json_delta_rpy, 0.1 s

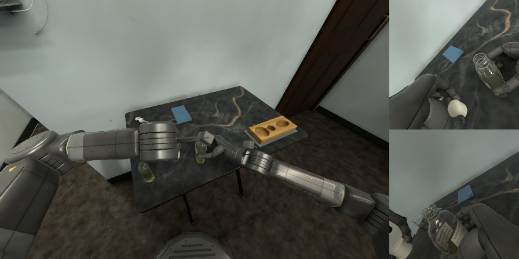R 478 -45 68, 0 95 -32, 100 1 2, 61, tips 16 9 124, 21 84 125, 4 86 126, -13 87 122, -28 81 109. L 431 48 116, 1 0 -100, -100 -8 -1, 25, tips 15 -25 124, 24 -64 126, 6 -65 125, -10 -42 57, -22 -41 51. Base. Head -3 37. Camera 165 -5 509, 69 -4 -72, -5 -100 1

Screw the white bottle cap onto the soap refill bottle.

{"right": {"grip": 0.49}, "left": {"position": {"x": 3.9, "y": -13.8, "z": 15.5}, "rotation": {"roll": 0.1, "pitch": 0.2, "yaw": 0.5}, "grip": 0.11}}
